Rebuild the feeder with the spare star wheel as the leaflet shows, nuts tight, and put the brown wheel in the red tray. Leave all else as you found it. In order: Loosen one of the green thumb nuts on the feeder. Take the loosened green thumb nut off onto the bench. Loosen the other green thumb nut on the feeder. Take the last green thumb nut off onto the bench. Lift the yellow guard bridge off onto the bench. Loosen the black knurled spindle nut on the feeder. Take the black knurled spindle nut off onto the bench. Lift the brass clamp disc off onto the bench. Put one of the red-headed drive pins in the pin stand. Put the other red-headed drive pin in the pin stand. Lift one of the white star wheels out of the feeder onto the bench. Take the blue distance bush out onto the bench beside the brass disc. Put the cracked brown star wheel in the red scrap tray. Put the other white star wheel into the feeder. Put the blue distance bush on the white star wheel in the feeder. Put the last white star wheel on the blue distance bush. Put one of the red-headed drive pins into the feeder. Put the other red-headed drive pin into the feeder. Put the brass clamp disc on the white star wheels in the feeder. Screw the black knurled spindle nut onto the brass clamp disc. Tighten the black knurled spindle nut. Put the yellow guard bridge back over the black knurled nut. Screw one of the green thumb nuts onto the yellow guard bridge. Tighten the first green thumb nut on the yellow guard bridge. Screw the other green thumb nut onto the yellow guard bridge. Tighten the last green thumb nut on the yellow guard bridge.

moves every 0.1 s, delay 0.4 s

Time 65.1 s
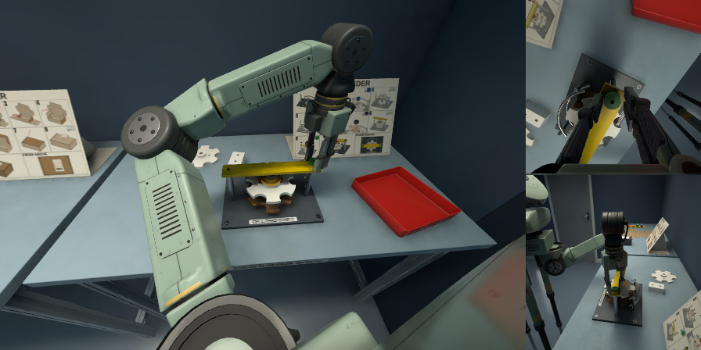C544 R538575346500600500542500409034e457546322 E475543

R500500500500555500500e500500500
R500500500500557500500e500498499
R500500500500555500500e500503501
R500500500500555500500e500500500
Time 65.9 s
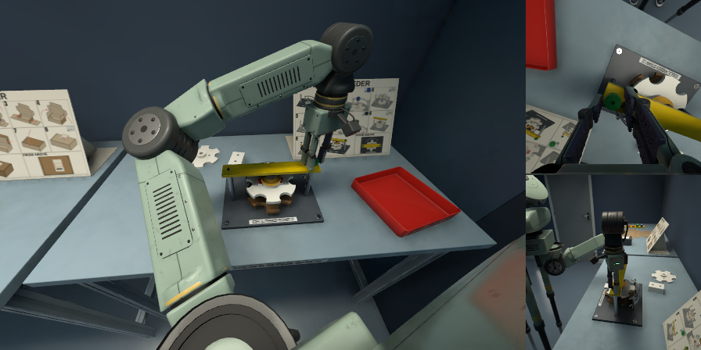C544 R538575346500600500406500465034e457546322 E475543

R500500500500555500500
R500500500500552500500
R500500500500534501500
R500500500
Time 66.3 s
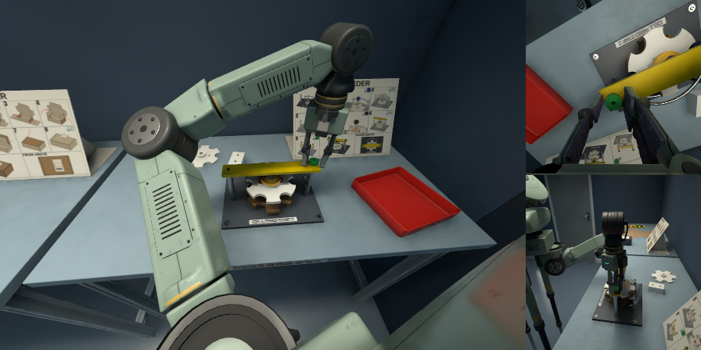C544 R538575346500600500411500545034e457546322 E475543

R500500500500502500500
hold
hold
R500500500500477500466
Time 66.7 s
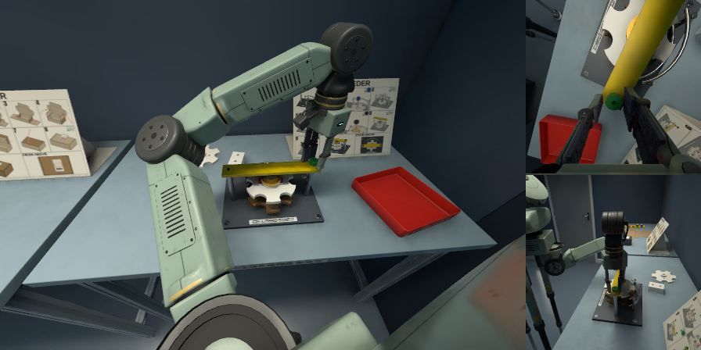C544 R538575346500600500451500587034e458551325 E475543

R500500500500454500500
R500499500500445500500e494476486
R500500500500445500500
R500500500500444500500
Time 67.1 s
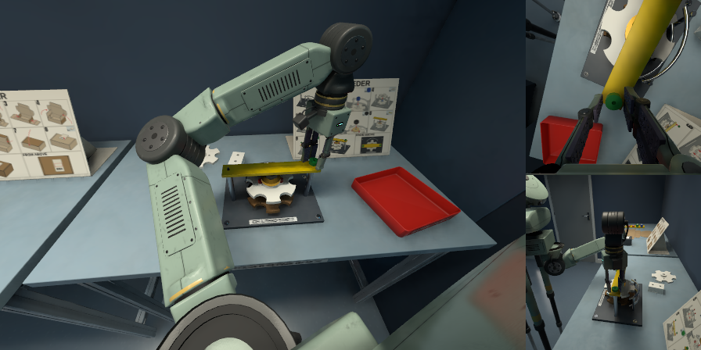C544 R538575346500600500449500586034e458551325 E475543

R500500500500443500500
R499499500500444500500e499489493
R499499500500444500500e500499499
R499499499500444500500e500502501
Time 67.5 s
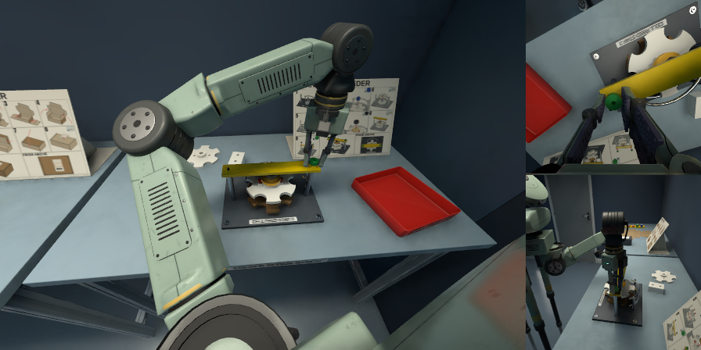C544 R538575346500600500403500523025e456543320 E475543

R499499499500444500500e500502501
R499499499500444500500e500502502
R499499499500444500500e500498499
R499499499500444500500e500500500
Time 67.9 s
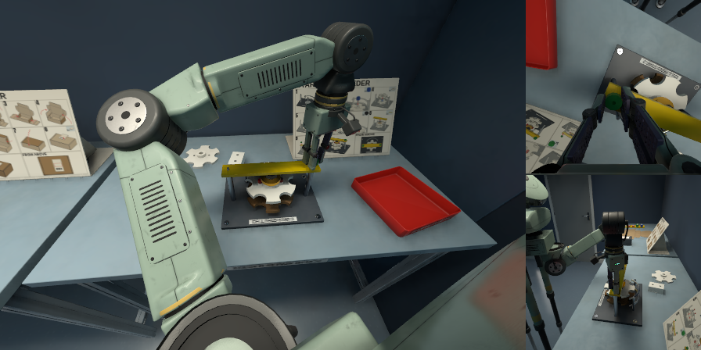C544 R538575346500600500417500445024e456537317 E475543

R499499499500444500500e500499499
R499499499500445500500e500499499
R499499498500444500500e500500500
R499499498500444500500e499498499
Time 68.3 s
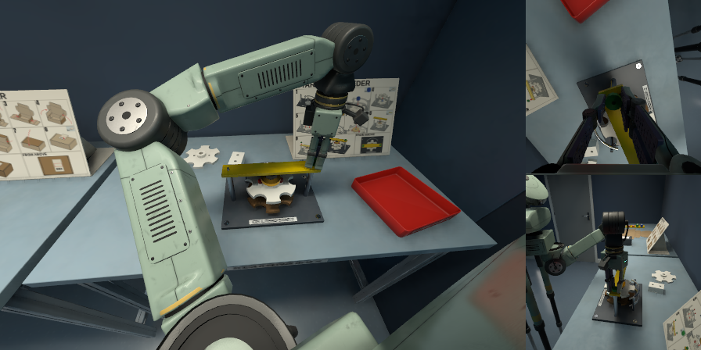C544 R538575346500600500484500401024e456537317 E475543

R499499498500444500500e500499500
R499499498500445500500e500503502
R500499498500444500500e500501500
R500499498500445500500e501501501
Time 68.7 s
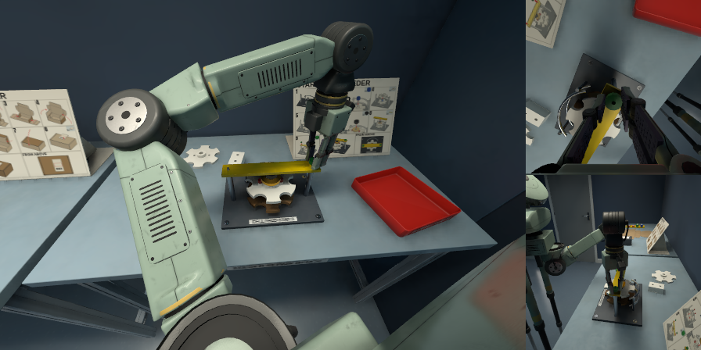C544 R538575347500600500561500421024e456537316 E475543

R500499498500444500500e500499499
R500499498500444500500e500499500
R500499498500445500500e500500500
R500499498500444500500e500498499
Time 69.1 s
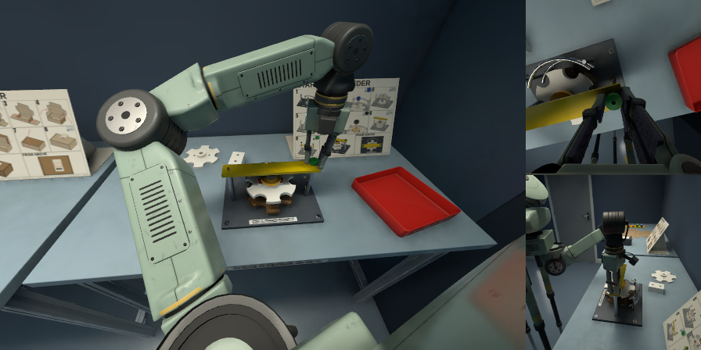C544 R538575347500600500600500490024e456537316 E475543

R500499498500445500500e500500500
R501499499500444500500e500494496
R501499499500447500500
R501499499500466500500
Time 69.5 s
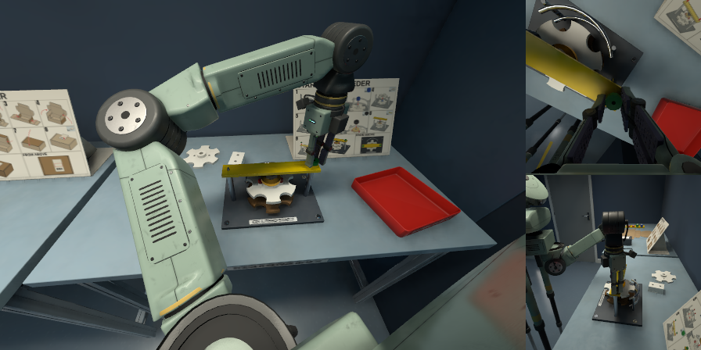C544 R538575346500600500575500566024e456537316 E475543

R500499499500487500500
hold
hold
R501499499500524500510
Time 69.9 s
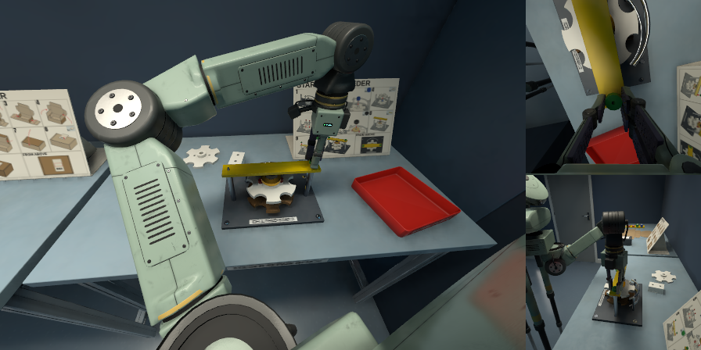C544 R538575346500600500508500600024e456534314 E475543

R501499499500546500500e500523516
R501499499500557500500
R500500500500556500500
R500501500500557500500
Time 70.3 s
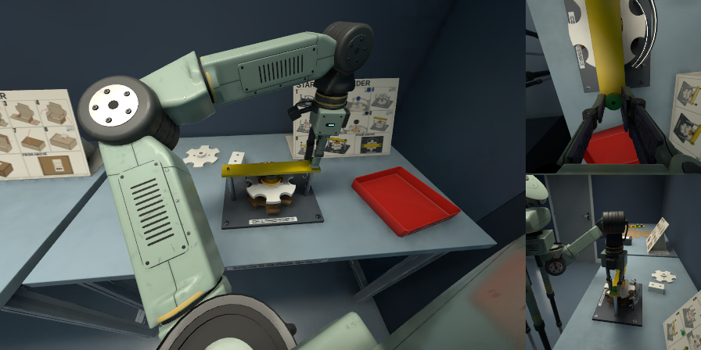C544 R538575346500600500506500600025e456532313 E475543

R500500500500556500500e503516509
R500500500500556500500e502509505
R500500500500555501500e500500500
R500500500500556501500e501499500
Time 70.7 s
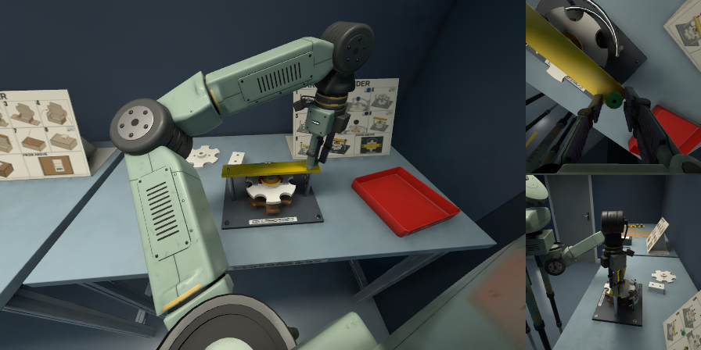C544 R538575346500600500577500564035e456542319 E475543

R500500500500556500500e500498499
R500500500499555500500e500503502
R500500500500556500500e500501501
R500500500500556500500e500499499
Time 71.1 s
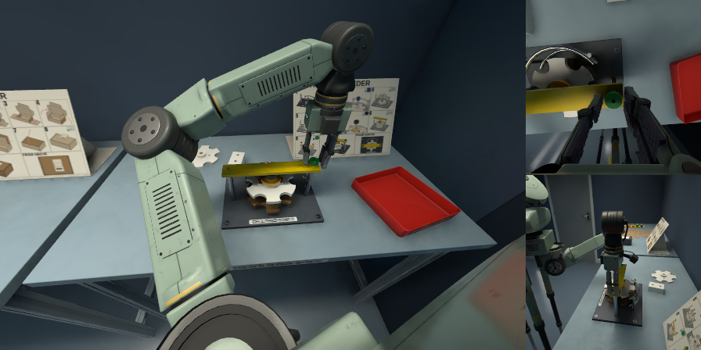C544 R538575346500600500599500488035e457546322 E475543

R500500500500556500500e500500500
R500500500500555500500e500498499
R500500500500557500500e500499500
R500500500500556500500e500499499
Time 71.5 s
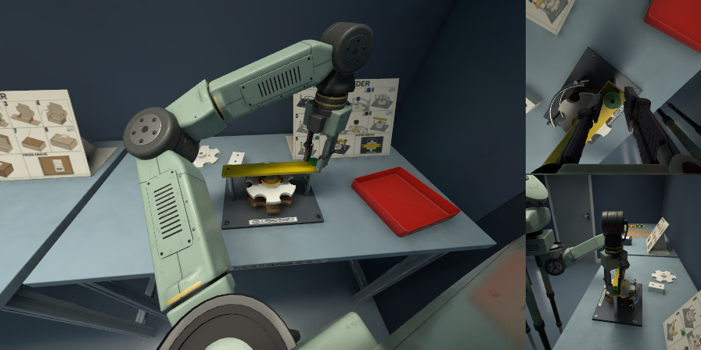C544 R538575346500600500559500419035e457546322 E475543

R500500500500556500500e502502502
R500500500500556500500e501501501
R500500500500557500500e500498499
R500500500500557500500e500500500
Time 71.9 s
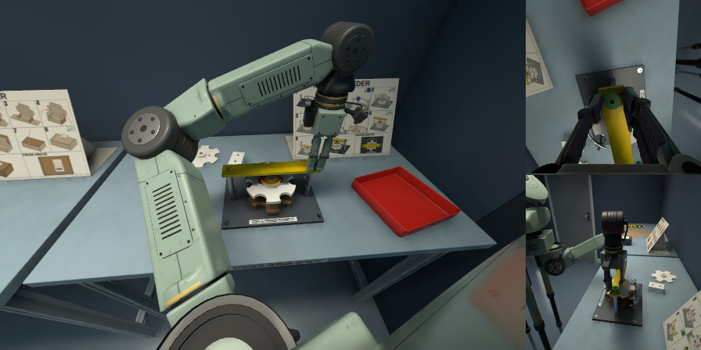C544 R538575346500600500482500402035e457546322 E475543

R500500500500556500500e500498499
R500500500499556500500e501499500
R500500500500557500500e500499499
R500500500500556500500e501503502
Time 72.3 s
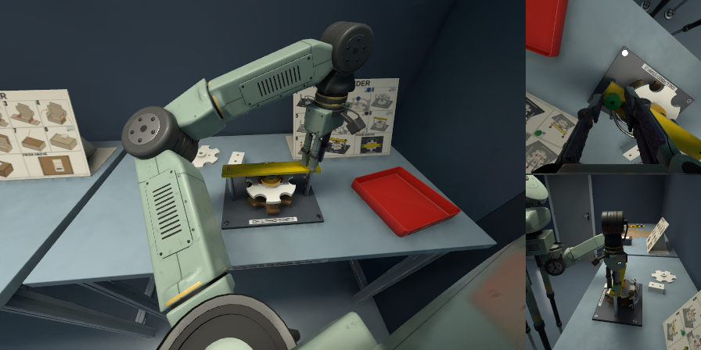C544 R538575346500600500415500447035e457546322 E475543

R500500500500556500500e501501501
R500500500500555500500
R500500500500551500500
R500500500500534500500
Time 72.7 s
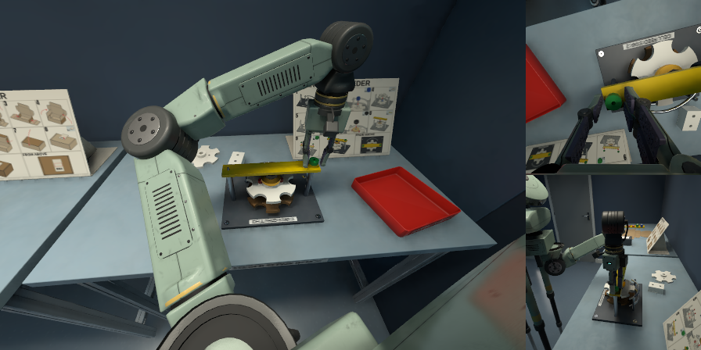C544 R538575346500600500403500526035e457546322 E475543

R500500501500513500500
R500500500
R500500500500500501500
hold
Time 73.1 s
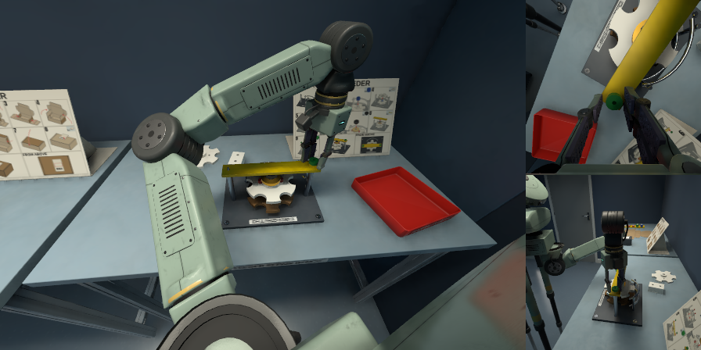C544 R538575346500600500447500585035e458550324 E475543

R500500500
R500500500500500500465
hold
hold
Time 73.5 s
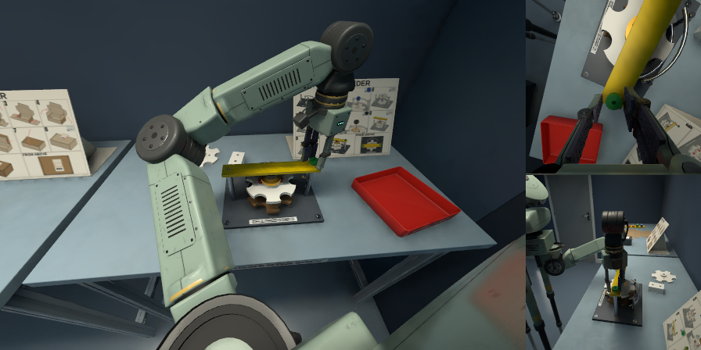C544 R538575346500600500452500588035e458551325 E475543

hold
hold
hold
hold
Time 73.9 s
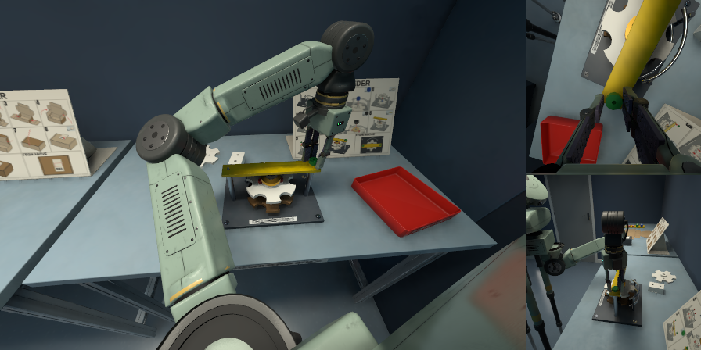C544 R538575346499600500452500588027e459551325 E475543

hold
R500500499500496500500
R500500499500477500500e496489494
R500500499500458500500
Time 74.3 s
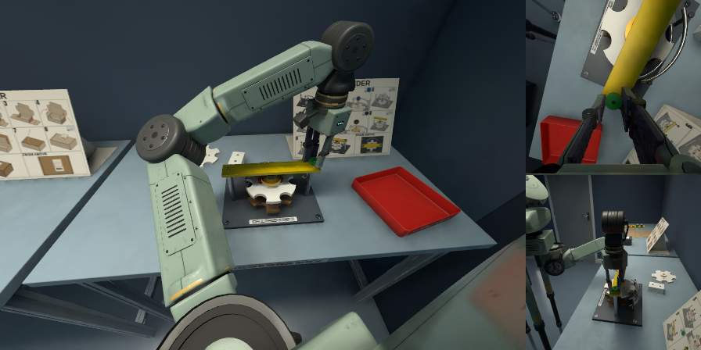C544 R538575346499600500452500588025e459551325 E475543

R500500500500448500500
R500500500500446500500
R500500500501445500500
R500499499501445500500
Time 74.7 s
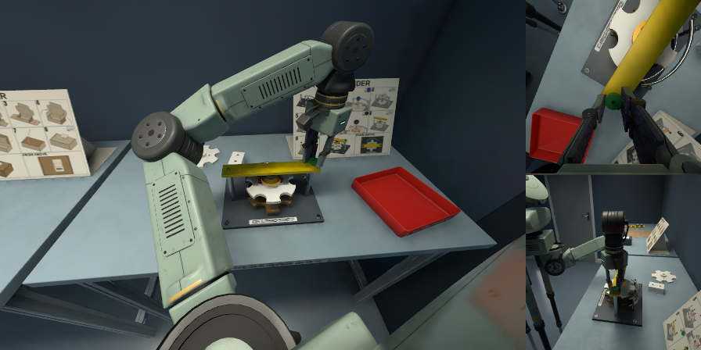C544 R538575346500600500433500574025e458549324 E475543

R499499499500445500500e498488491
R499499499500446500500e500498498
R499499499500446500500e500501501
R499499499500446500500e500502502
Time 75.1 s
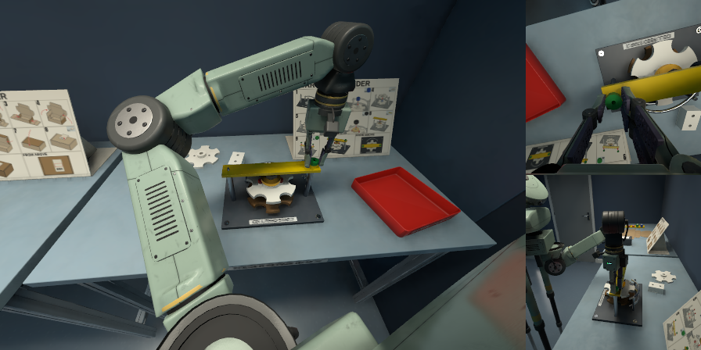C544 R538575346500600500400500504025e456540319 E475543

R499499499500446500500e500503502
R499499499500445500500e500499499
R499499499500446500500e500500500
R499498499500445500500e500498499
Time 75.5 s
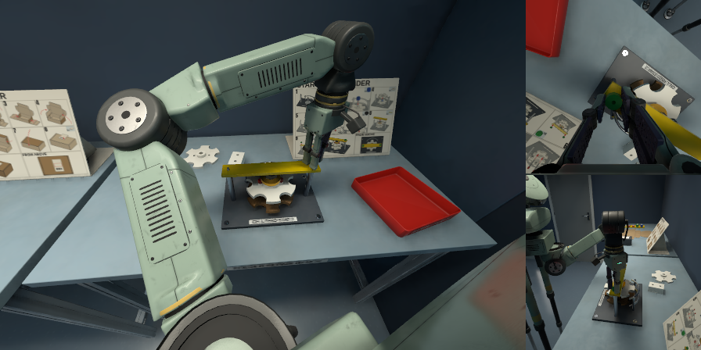C544 R538575346500600500427500431025e456537316 E475543

R499498499500445500500e500499499
R499498498500446500500e500500500
R499498498500445500500e500498499
R499498498500444500500e500500500
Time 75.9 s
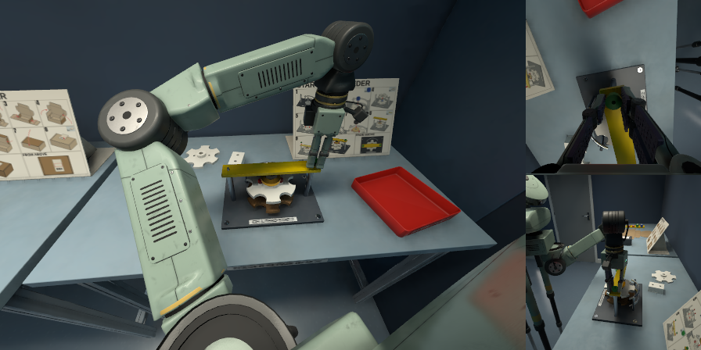C544 R538575347500600500500500400025e456538317 E475543

R499498498500444500500e500498499
R500498498500446500500e501499500
R500498498500445500500e501503502
R500497498500446500500e501501501
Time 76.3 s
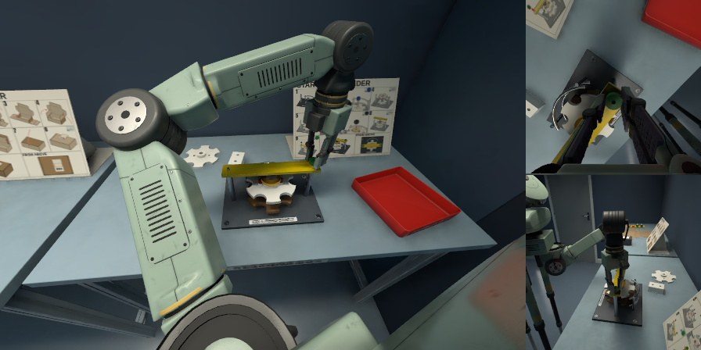C544 R538575346500600500572500430025e456537316 E475543

R500497498500446500500e501499500
R500497498500448500500e501498499
R500499499500467500500
hold
